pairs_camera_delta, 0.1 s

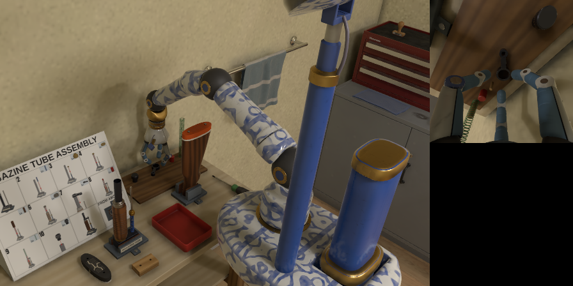R -218 62 1797, -7 83 55, -79 -38 48, 42, tips 0 -30 146, 25 14 146, -25 15 146. Base. Camera 1095, 7 -84 -54

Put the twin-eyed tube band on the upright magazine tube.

position x=-4 y=+5 z=+2 rotation rx=+0.0 ry=-0.2 rz=-0.1 grip=+1 thumb thumb_x=+0 thumb_y=+0 thumb_z=+0 index index_x=+1 index_y=+0 index_z=+0 middle middle_x=+0 middle_y=+0 middle_z=+0 | base forward=+0 left=+0 turn_left=+0.0
